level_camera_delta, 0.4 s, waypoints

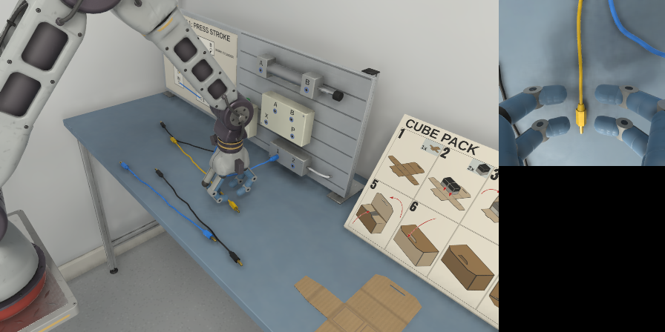R -26 610 752, -1 100 5, 84 -2 55, 26, tips 19 -21 130, 18 20 130, -18 20 129, -18 -21 129. Base. Camera 635, 3 57 82, 100 -5 0

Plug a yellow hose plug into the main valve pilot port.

R501528498500502500501t500499501i500501501m500501501r500499501 B500500500
